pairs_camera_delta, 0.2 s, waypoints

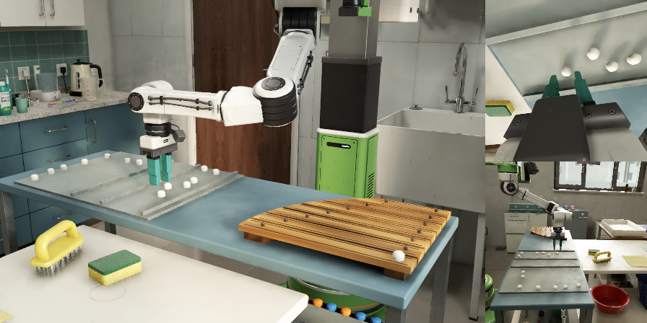R -222 46 1381, 0 96 27, 54 -22 81, 33. Base. Camera 470, 0 -96 -27

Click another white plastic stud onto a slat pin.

position x=+0 y=+24 z=+7 rotation rx=-0.1 ry=+0.0 rz=-0.5 | base forward=+0 left=+0 turn_left=+0.0
